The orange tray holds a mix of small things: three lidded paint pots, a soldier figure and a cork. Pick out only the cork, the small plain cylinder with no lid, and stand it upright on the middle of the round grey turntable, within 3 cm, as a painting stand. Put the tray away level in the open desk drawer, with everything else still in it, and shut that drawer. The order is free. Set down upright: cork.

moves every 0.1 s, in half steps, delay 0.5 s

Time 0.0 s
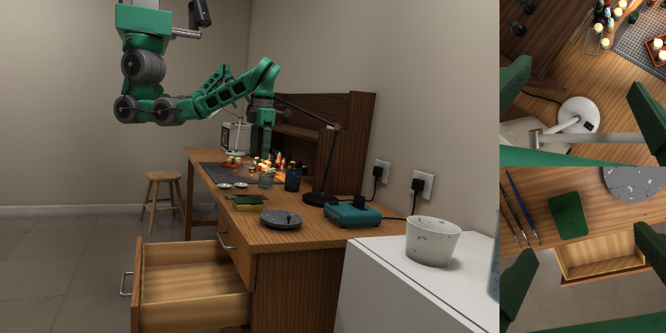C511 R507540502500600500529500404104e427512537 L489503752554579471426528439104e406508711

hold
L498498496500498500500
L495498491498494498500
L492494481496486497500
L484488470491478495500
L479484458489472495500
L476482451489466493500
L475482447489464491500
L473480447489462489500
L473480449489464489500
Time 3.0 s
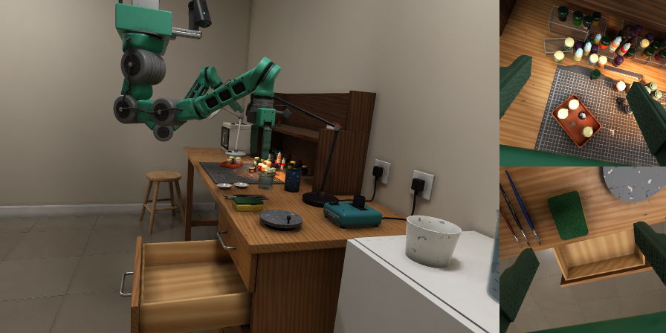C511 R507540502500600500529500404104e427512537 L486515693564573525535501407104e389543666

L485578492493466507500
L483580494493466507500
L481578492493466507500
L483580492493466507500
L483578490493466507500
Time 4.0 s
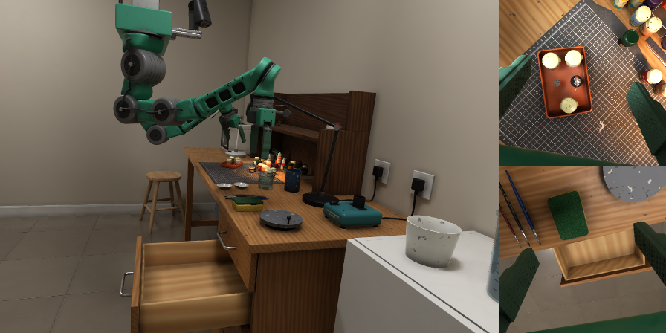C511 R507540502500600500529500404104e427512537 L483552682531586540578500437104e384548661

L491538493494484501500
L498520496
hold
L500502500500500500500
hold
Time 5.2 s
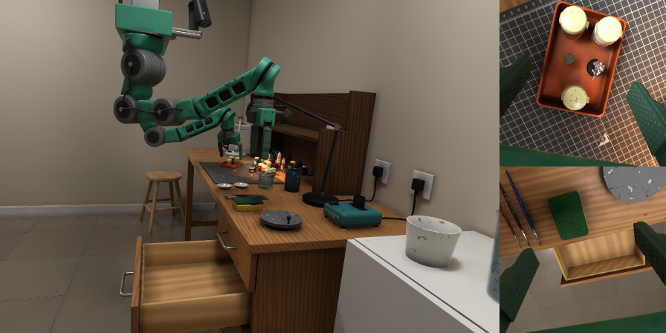C511 R507540502500600500529500404104e427512537 L479574679515591540594500466104e381550661

L504532518
L503524512
L501516506
L502510502
hold
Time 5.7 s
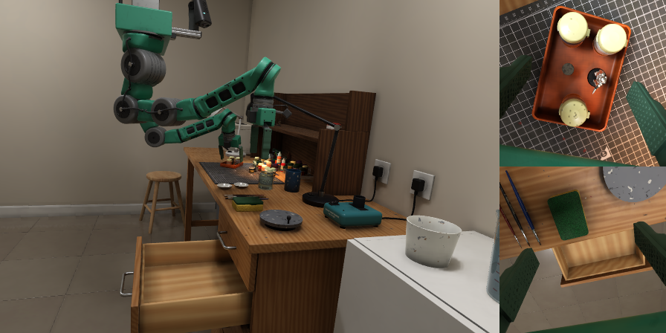C511 R507540502500600500529500404104e427512537 L480578683514591540594501466104e381551661

hold
hold
L498500500500500500482
hold
hold
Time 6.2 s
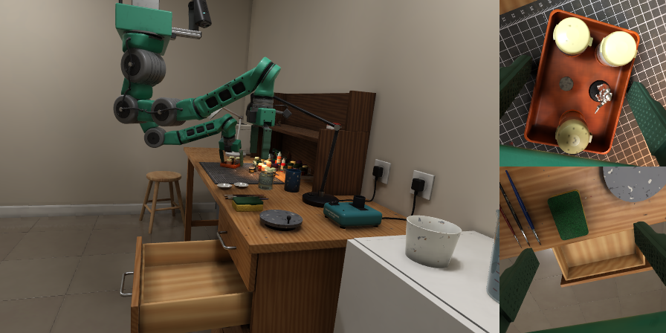C511 R507540502500600500529500404104e427512537 L481584686514591540594500466104e381552662

hold
hold
hold
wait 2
L500498500
L500494500
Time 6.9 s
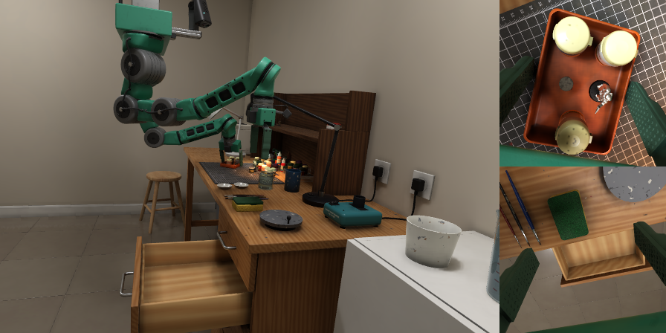C511 R507540502500600500529500404104e427512537 L480584686514591540594500466091e380552662

L496486499
L490474497
L475462493
L460452489
L450452484
L446456485
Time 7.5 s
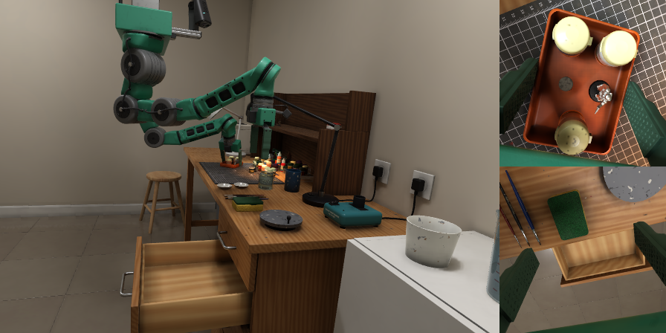C511 R507540502500600500529500404104e427512537 L480584686514591540594500466089e380552662

L454464486
L465476490
L479486495
L490494497
hold
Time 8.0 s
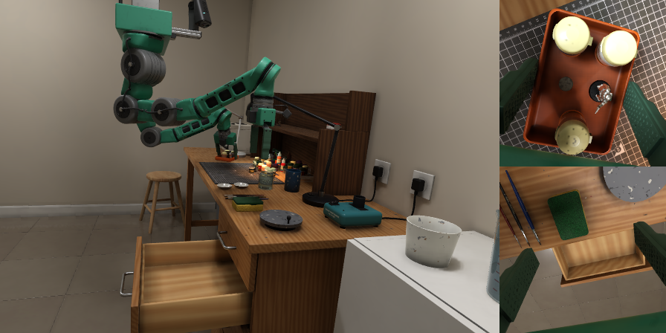C511 R507540502500600500529500404104e427512537 L471573683514591540594500466089e374551661

hold
hold
B499499500
B498494500
B495488500
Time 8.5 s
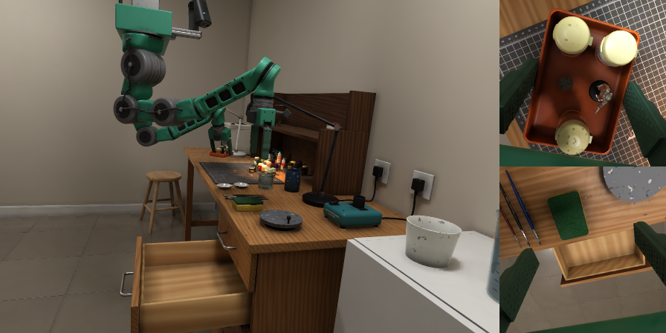C511 R507540502500600500529500404104e427512537 L466569681514591540594500466089e371551661

B493481500
B490475500
B488468500
B485463501
B483457501
B481453500
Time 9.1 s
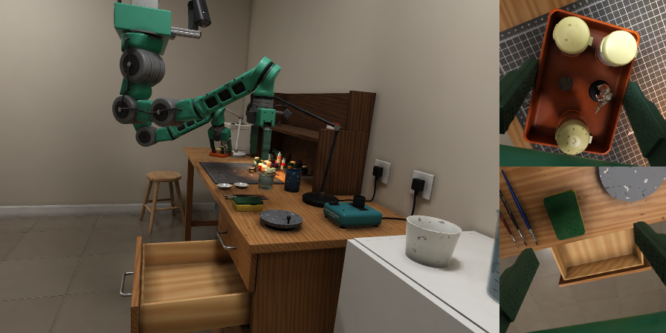C511 R507540498500600500529500404104e427512532 L465569677514591540594500466089e371551657

B479449500
B478444500
B476440501
B475437501
B474435501
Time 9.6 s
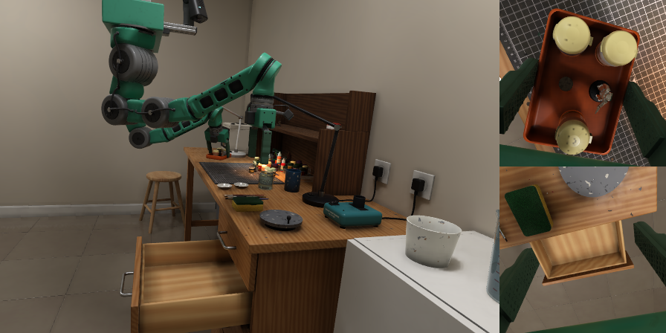C511 R505540476500600500529500404104e425512511 L464569655514591540594500467089e369551635

B473433500
B472431500
B472430501
B473430501
B473431501
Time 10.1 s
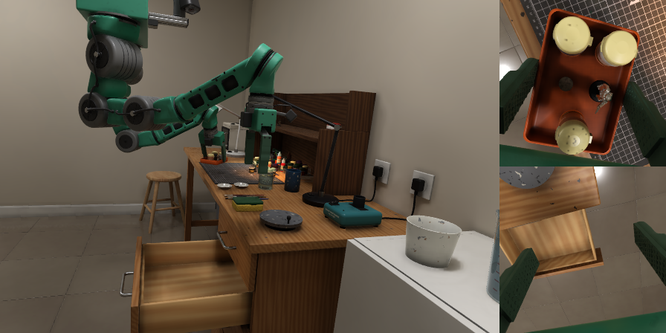C511 R503540446500600500530500404104e423512484 L461570625514591540594500467089e366551608

B473432500
B473433500
B474436500
B475439501
B477442501
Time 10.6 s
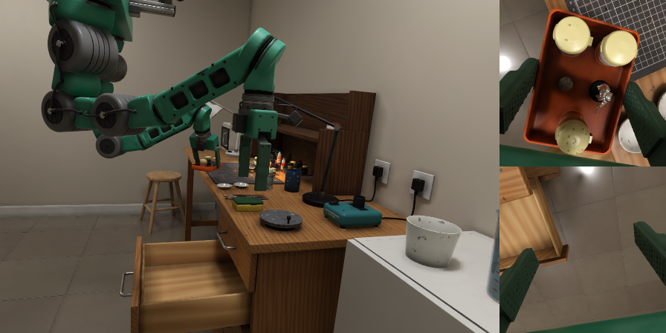C511 R500540403500600500530500405104e419512437 L457569582514591540594500467089e363551562

B479446501
B480450500
B482455500
B484460500
B486466500
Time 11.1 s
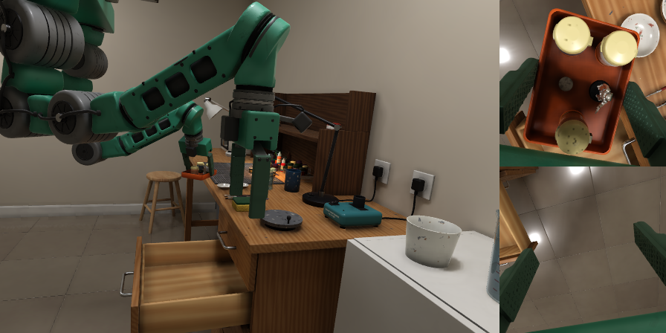C511 R497540370500600500530500405104e417512408 L454569549513591540594500467089e360551532

B489472500
B491478501
B494484501
B496490500
hold
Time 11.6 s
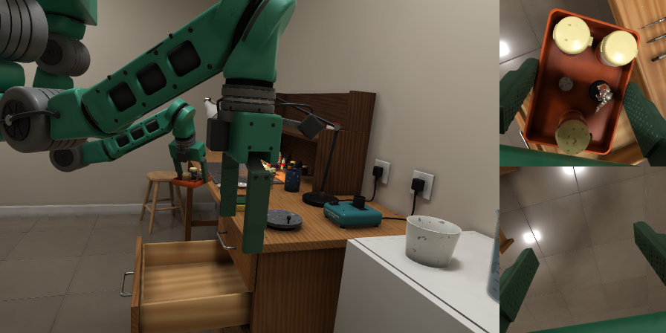C511 R495540342500600500530500405104e415512377 L452569521514591540594500467089e358551501

hold
hold
hold
hold
L501510496500504500500
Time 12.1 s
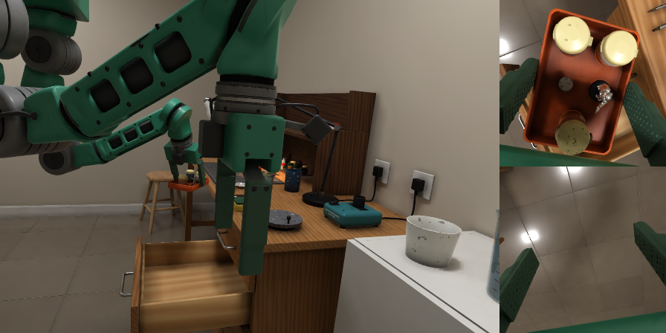C511 R495540334500600500530500405104e414512369 L452570513513591540594500467089e357551493

L503522490500510500500
L504546481500520500500
L505564473500528500500
L506584467500536500500
L507592463500540498500
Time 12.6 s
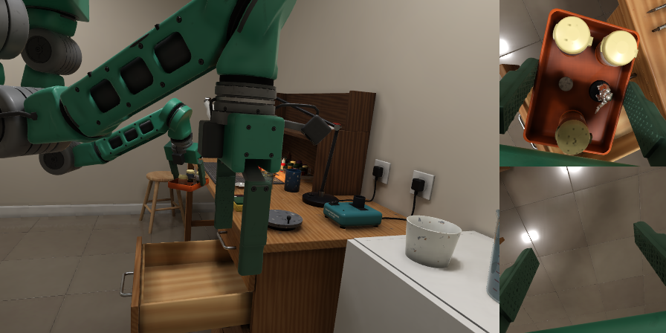C511 R495540335500600500530500405104e414512369 L452570514514591540594500467089e357551493

L507596459500542498500
L507596459500544498500
L507596459500544500500
L507596459500542500500
L507594457498542498500
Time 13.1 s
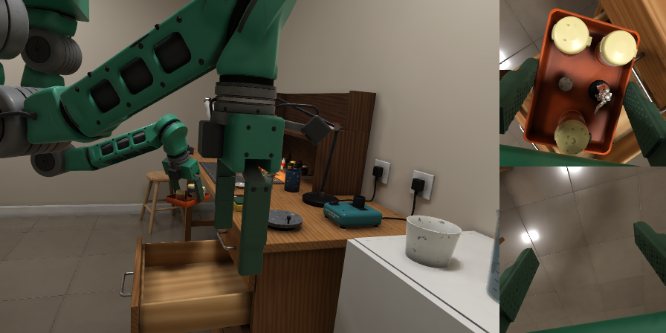C511 R495540335500600500530500405104e414512369 L453584508521591536586501448089e351553493

L505594457498542498500
L505596459500542498500
L507596459500542500500
L511596460500536500500
L514592466500528500500
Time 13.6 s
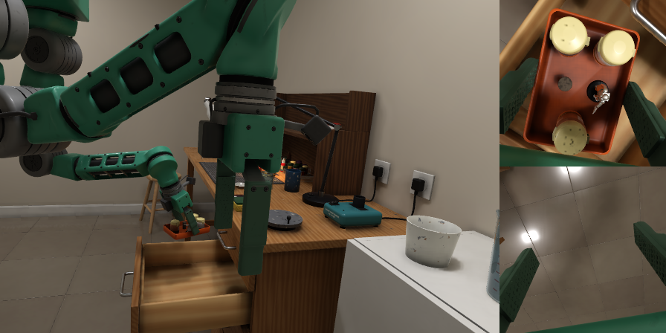C511 R495540335500600500530500405104e414512369 L455609497533591526560501420089e340554495

L515588476500516498500
L516580484500508498500
L515566492
L512554497500502500500
L508538499
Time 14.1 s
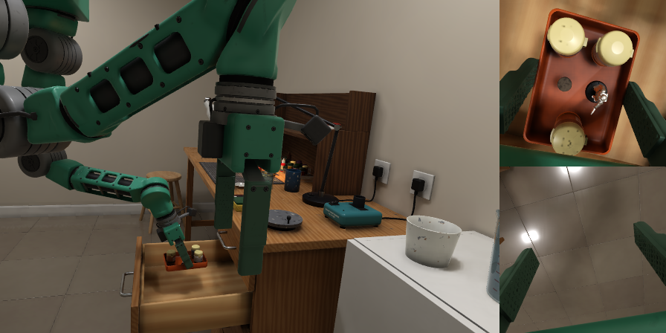C511 R495540335500600500530500405104e414512369 L457633488540591514533500405089e341555495

L502528502
L502516502
L500510500500500500515
hold
hold
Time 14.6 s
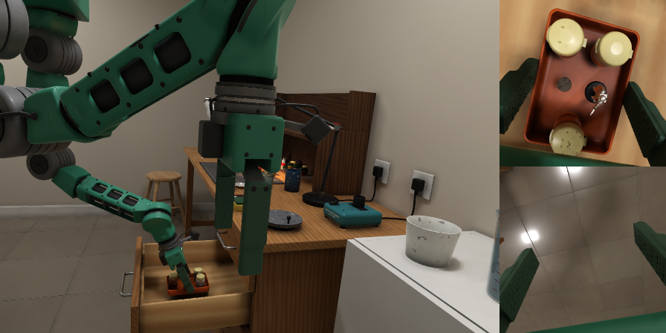C511 R495540335500600500530500405104e414512369 L460648485540591512529500404089e348556494

hold
hold
hold
hold
hold
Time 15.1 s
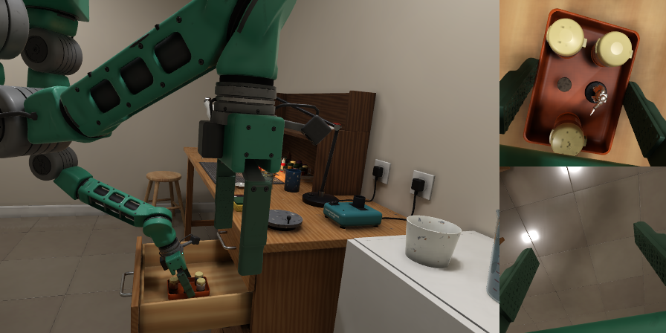C511 R495540335500600500530500405104e414512369 L460650486541591512529500404089e349556494

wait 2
L500496500
L500488500
L500476500
L500466502
L500460502
L500460502500500500460
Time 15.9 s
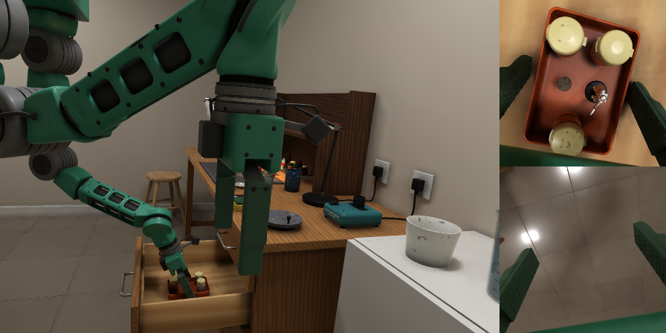C511 R495540335500600500530500405104e414512369 L460651485541591512529500404104e349556494

L499470504500500500460
L499480506500500500460
L499492510
L499498510500500500460
L499502510500500500460
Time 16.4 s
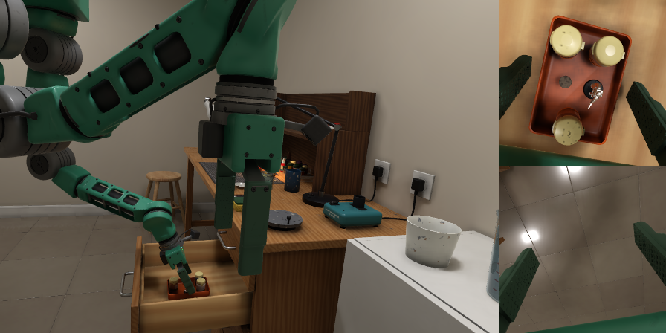C511 R495540335500600500530500405104e414512369 L460645486541591512529500404104e347556494

L499502508500500500460
L499502508500500500460
L499502508500500500460
L499500506500500500462
L499500504
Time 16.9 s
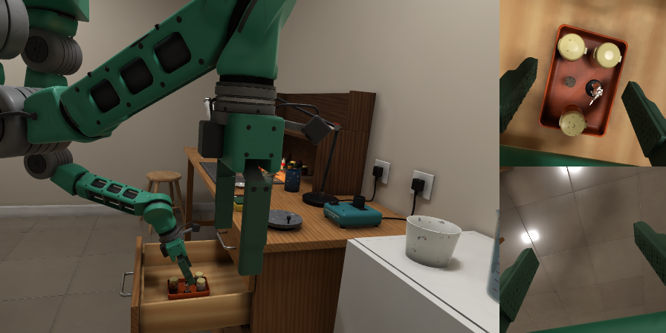C511 R495540335500600500530500405104e414512369 L460640487541591512529500404087e345556494

hold
hold
hold
hold
L500506500
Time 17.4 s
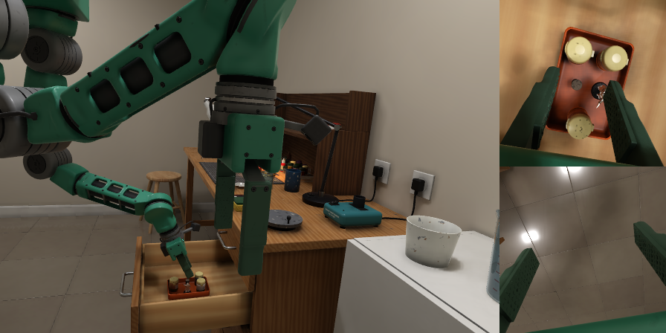C511 R495540335500600500530500405104e414512369 L459641489541591512529500404038e344556494

L500514500
L500524500500498500500
L500534500
L500540500
L500540500
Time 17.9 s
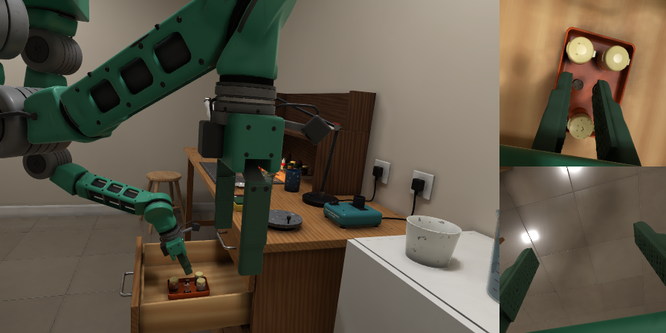C511 R495540335500600500530500405104e414512369 L459641489541591512529500404022e344556494

L500532500
L500526500
L500516500
L502510500
hold
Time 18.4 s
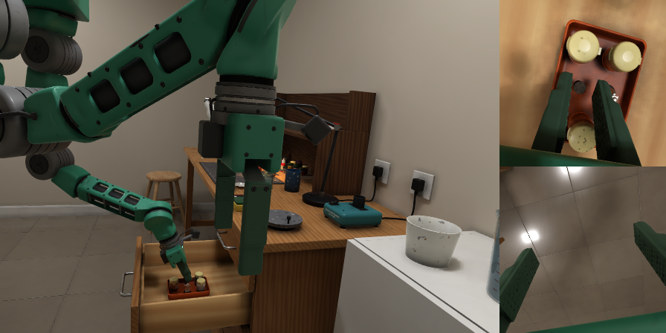C511 R495540335500600500530500405104e414512369 L460649489541591512529500404022e347556494

hold
hold
L500500500500500500478
hold
hold
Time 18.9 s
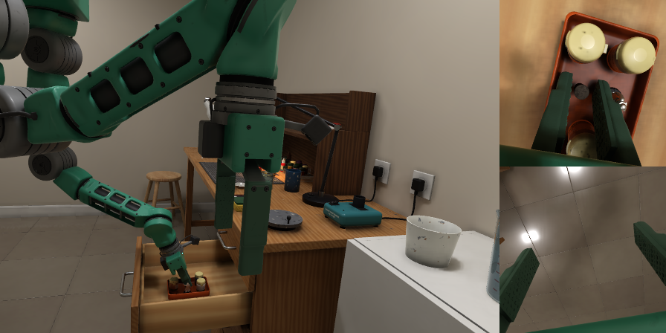C511 R495540335500600500530500405104e414512369 L460653489541591512529500404022e349556494

hold
hold
hold
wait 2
L500498500
L500494500
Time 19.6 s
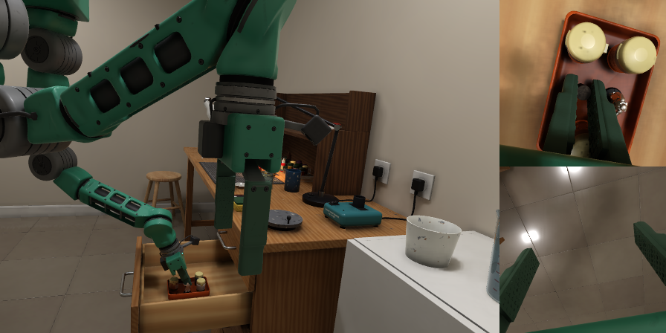C511 R495540335500600500530500405104e414512369 L460653489541591512529500404012e349556494

L500482500
L498470500
L498458500
L500452500
L500456500
